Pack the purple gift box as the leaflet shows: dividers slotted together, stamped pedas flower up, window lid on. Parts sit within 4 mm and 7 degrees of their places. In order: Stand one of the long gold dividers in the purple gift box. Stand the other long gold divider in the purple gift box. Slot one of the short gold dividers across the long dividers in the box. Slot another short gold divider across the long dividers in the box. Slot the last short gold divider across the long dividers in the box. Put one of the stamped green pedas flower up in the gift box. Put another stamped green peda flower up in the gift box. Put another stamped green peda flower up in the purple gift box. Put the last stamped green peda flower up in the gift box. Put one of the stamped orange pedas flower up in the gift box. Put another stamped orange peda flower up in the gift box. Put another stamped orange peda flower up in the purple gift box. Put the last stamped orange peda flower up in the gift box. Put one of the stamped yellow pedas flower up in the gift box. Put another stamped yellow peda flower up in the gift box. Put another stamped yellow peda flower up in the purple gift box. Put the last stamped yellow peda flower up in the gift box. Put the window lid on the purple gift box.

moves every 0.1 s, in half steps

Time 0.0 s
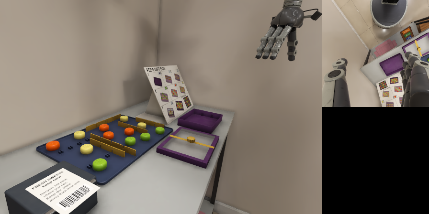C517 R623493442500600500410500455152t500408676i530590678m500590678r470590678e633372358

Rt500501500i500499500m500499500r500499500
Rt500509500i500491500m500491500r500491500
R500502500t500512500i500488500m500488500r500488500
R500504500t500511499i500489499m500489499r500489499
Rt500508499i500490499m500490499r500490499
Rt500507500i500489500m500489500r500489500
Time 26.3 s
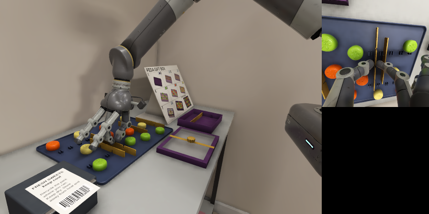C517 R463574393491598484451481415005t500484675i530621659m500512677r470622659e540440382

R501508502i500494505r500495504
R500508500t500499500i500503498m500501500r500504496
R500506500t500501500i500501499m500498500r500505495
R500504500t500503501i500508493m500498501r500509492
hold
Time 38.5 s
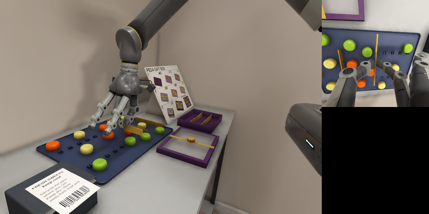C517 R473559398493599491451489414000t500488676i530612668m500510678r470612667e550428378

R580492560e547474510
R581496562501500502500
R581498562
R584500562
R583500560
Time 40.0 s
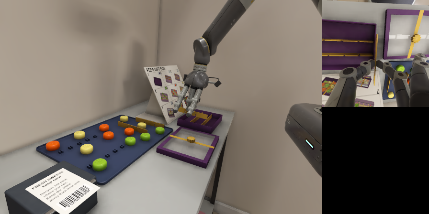C517 R541559448489599493449489415000t500488676i530611668m500510678r470612667e587422393

R560524544503500501500
R538530528
R516520513
hold
hold
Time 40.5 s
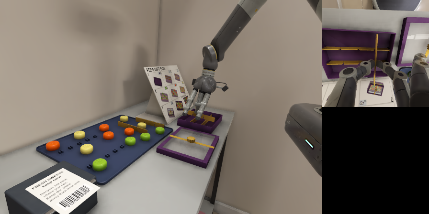C517 R550565455489599494449489414000t500488676i530611668m500510678r470611667e591426398

hold
hold
hold
R499502498
R498506501
R498512501498500501500
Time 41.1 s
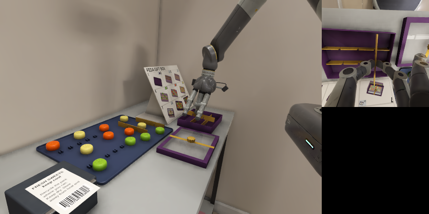C517 R550565455489599494449490414000t500488676i530611668m500510678r470611667e591426398

R500514500
R503510498
R507506496499500498500
R503508498497500495500
R498512501496500491500
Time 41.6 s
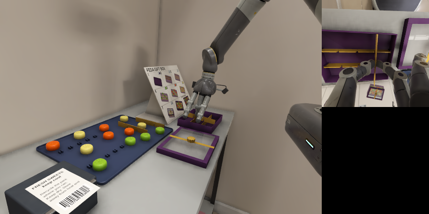C517 R551568455490599493449488415000t500488676i530611668m500510678r470611667e590428400

R497514502496500491500
R496514501497500495500
R497514499
R501516502
R500518500
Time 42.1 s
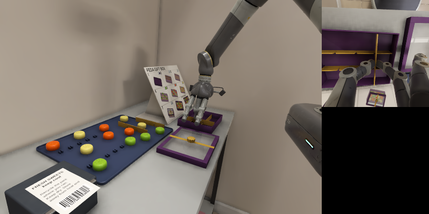C517 R550572455494599490449489415000t500488676i530611668m500510678r470611667e587431403

R500518500
R500514500
R500508500
hold
hold
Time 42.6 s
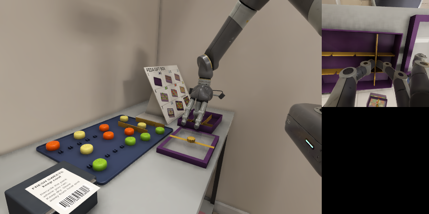C517 R550575455494599490449489415000t500488676i530611668m500510678r470611667e586433405

hold
Rt500502499i500503498m500497499
Rt500499500i500501500m500499500
Rt500498500m500501500
Rt500497500m500503500
Rt500496500m500504500
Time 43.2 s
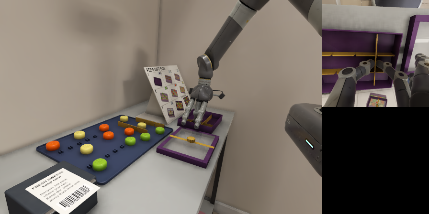C517 R550575455494599490449489415003t500486676i530612668m500512679r470611667e586433405

Rt500494500i500503498m500506500r500504497
Rt500496500i500508494r500508494
Ri500510492m500503499r500510492
Ri500508493m500501499r500509493
Ri500506495
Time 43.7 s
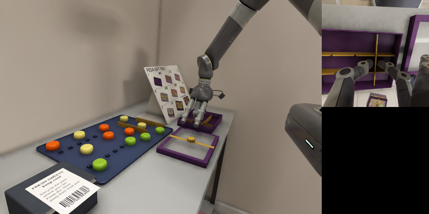C517 R550575455494599490449489415012t500481676i530622660m500517678r470622659e587433405

R498486497r500503497
R493460493i500502498r500501499
R477446479r500501499
R454450456497500499500
R434466440496500501500
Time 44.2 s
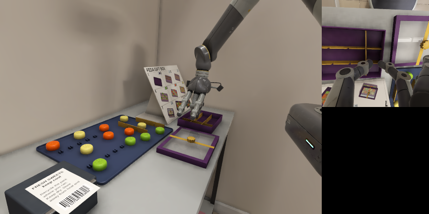C517 R543565448494599490449488415012t500481676i530624657m500517678r470624657e585426398

R425484437497500502500
R418496441497500502500
R410500454497500502500
R403500466497498502500
R403500476497498502500
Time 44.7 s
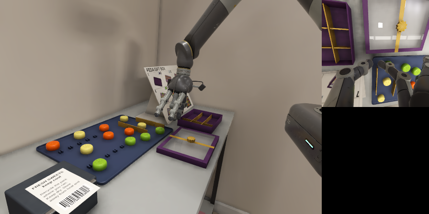C517 R519563435492599487450485415012t500481676i530624657m500517678r470624657e575426394

R402500483497500502500
R400500487
R398500491498500501500
R397500493
R399502495499500503500
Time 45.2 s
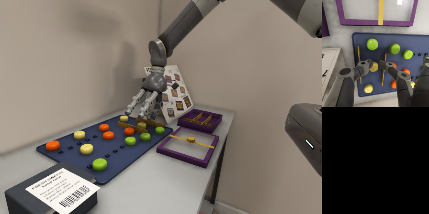C517 R491563433492599485450483415012t500481676i530624657m500517678r470624657e561435396

R399504495498500504500e443544501
R410508497
R430514498
R457514497
R483506499
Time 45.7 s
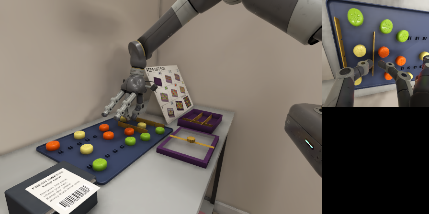C517 R472566432491598484450481416012t500481676i530624657m500517678r470624657e548446396

R498500501
hold
R500500500
R500510500
R500528500498498501500
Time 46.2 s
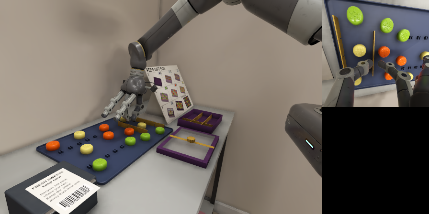C517 R472568432490598484450481415012t500481676i530624657m500517678r470624657e548446396

R500540500
R500540500
R500528500t500506499m500496500
hold
R501504502t500506499m500496500
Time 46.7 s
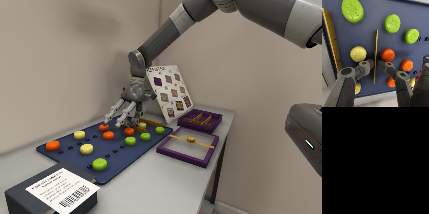C517 R472575432490598483451480415005t500486676i530624657m500514678r470624657e546451399

Rt500505500m500496500
R500500500t500504500m500496500
Rt500504500m500495500
Rt500501499m500498499
R502484499t500502499i500495504m500496498r500495504
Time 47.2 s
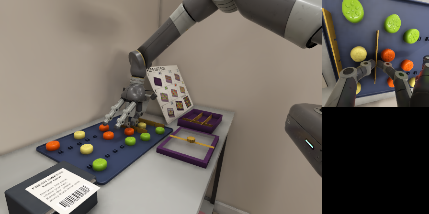C517 R472575432490598483451480415000t500488676i530624657m500511678r470624657e546451399

R507460500t500504499i500493506m500494498r500494505
R527440501t500504499i500492506r500494505
R557434503503500501500i500493505r500494504
R580444505i500493505r500494505
R594460508
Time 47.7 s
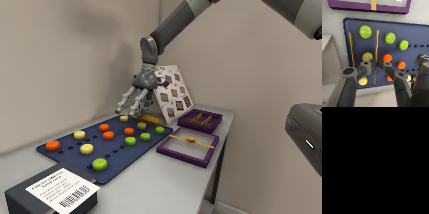C517 R485560433489598485451482415000t500489676i530613666m500511678r470615664e556437395

R601478508501500497500r500496503
R603490507r500496503
R604494506502500499500
R604498508
R605500510
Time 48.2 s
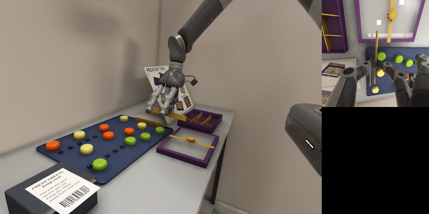C517 R514558435489599487451483415000t500489676i530611667m500511678r470611668e573425392

R601500512502502499500
R602500517
R601500522502500499500
R599500531503500498500
R594500541
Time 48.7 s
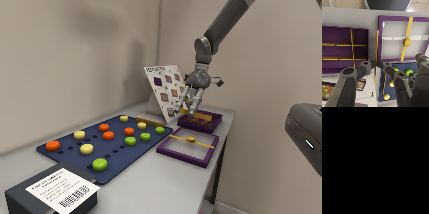C517 R542558441490599490450486415000t500489676i530611667m500511678r470611668e587420390

R586500554503500498500
R576500568504500499500
R558500581504502499500
R542502592
R529506598504500499500
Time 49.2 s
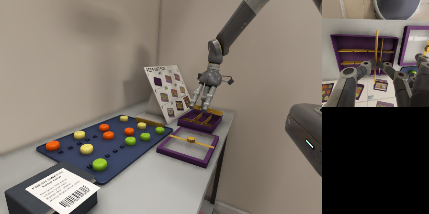C517 R559558463490599492450488414000t500489676i530611667m500511678r470611668e595424397

R524512599506500498500
R521522582
R513532556504502499500
R506530532
R500514512
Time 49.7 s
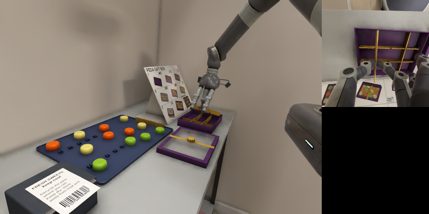C517 R563565479490599495449491415000t500489676i530611667m500511678r470611668e595435408

hold
hold
hold
R502500499
hold
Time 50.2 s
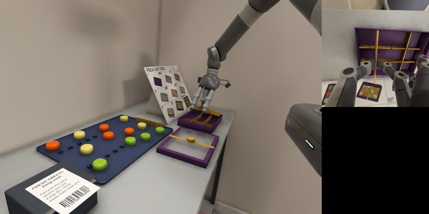C517 R563565479490599496449491414000t500489676i530611667m500511678r470611668e595435408

R500502500498500501500
R498504501
R499510503498498501500
R500512500
R503510498
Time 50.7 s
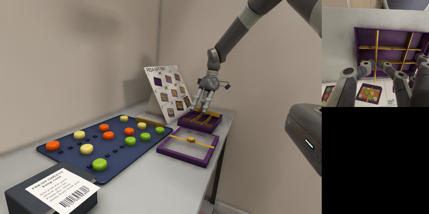C517 R563567479490599494450490414000t500489676i530611667m500511678r470611668e596437410

R505506497
R503508498497500495500
R498512501495500492500
R495516503496500491500
R496514501
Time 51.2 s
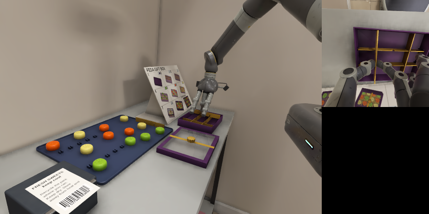C517 R563570479495599492449490414000t500489676i530611667m500511678r470611668e593440412

R498514501499500498500
R500518500499500498500
R500520500
R499518498
R500512500
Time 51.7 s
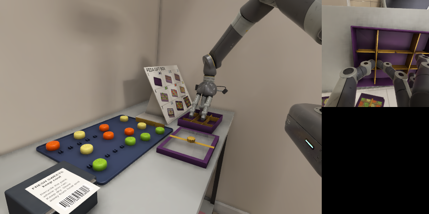C517 R563575479496599491449490415000t500489676i530611667m500511678r470611668e592443414

R500508500
R500504500
hold
hold
Rt500502499m500497499
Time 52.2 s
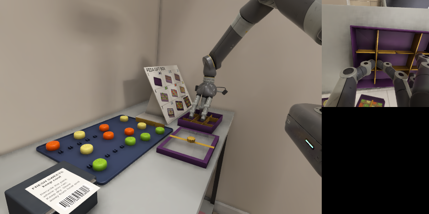C517 R563575480496599491449490415000t500489676i530611667m500511678r470611668e592443414

Rt500500499m500499500
Rt500498500m500502500
Rt500497500m500503500
Rt500496500m500504500
Rt500494500i500504497m500505500r500504497
Ri500508494r500509494
Ri500510492m500502500r500511492
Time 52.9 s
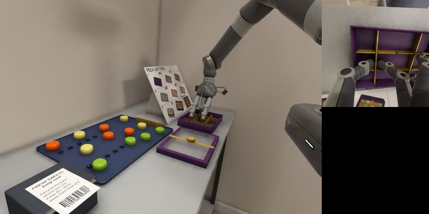C517 R563575479496599491449490415010t500483676i530614665m500516679r470614665e592443414

Ri500509493r500509493
Rr500505495
R496486498i500504497r500503497
R491462494r500503498e492476481
R476444482r500503497e485462469
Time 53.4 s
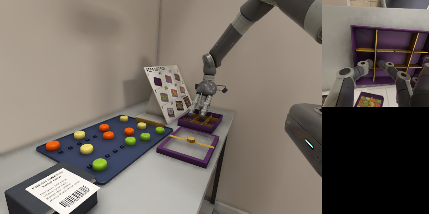C517 R562572479495600491449490415012t500481676i530625657m500517679r470621660e591441412

R454440466502500499500r500503497
R431452454503500498500
R422468446503500498500
R418482444503498498500
R418490444
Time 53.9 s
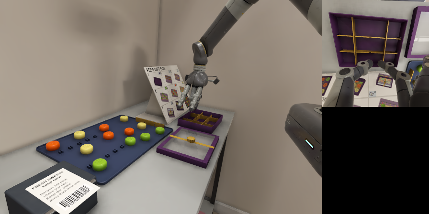C517 R544560467497600494449494414012t500481676i530625657m500517679r470624657e582431402

R417496442502500499500
R417498442503500498500
R417500442503498498500
R417502442503498498500
R417508442503498498500
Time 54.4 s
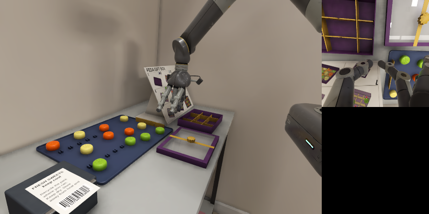C517 R521560451499600497450497414012t500481676i530625657m500517679r470624657e570428394

R418514444504498499500
R430522452
R451528465502500499500
R472524480
R490512492
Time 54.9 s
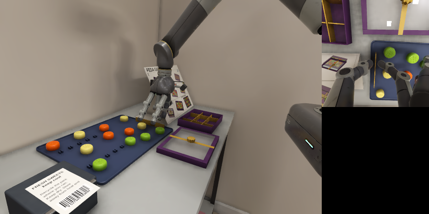C517 R504566440500600500450500413012t500481676i530625657m500517679r470624657e559431391

hold
hold
R500500500
R502510499
R506528498
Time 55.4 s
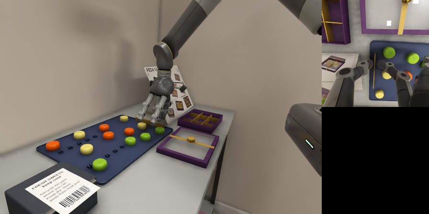C517 R505567440500600500451500413012t500481676i530625657m500517679r470624657e559432391

R506538498
R503538498
R500528500t500506500m500494500
R500514500
Rt500501500m500493500
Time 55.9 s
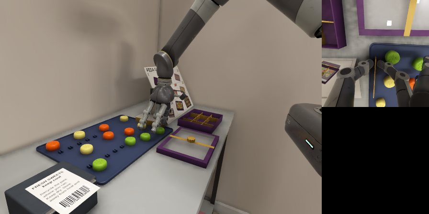C517 R505575440500600500450500413006t500484676i530625657m500513679r470624657e557435394

Rm500493499
Rt500504498i500498502m500495497r500498502
Ri500493506m500497498r500494505
Ri500493506r500493506
R499486498i500494505r500493506
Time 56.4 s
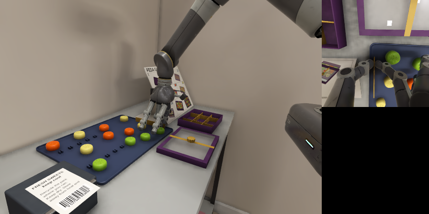C517 R506575440500600500451500413001t500484676i530620661m500508677r470619661e557435394

R498460497i500495504r500493505
R501428497i500496503r500496503
R506406498i500497502m500498499
R514398500i500497502m500497499r500497502
R525400498i500497502r500497502
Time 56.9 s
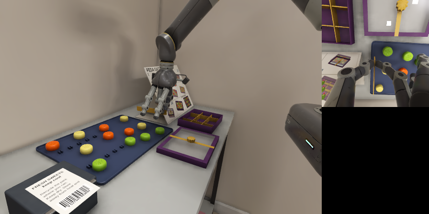C517 R507555439500600500451500413000t500485675i530614666m500508677r470613666e564425387

R542406494498500501500i500497502
R562416493
R578432492498502501500
R590452488498502501500
R598470486498500501500
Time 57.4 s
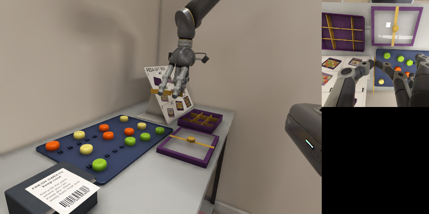C517 R525535437498600500450499413000t500485675i530611668m500508677r470611668e580412374

R604484487497500502500
R607494487497502502500
R606500490498502504500
R607500495
R606500502498502504500
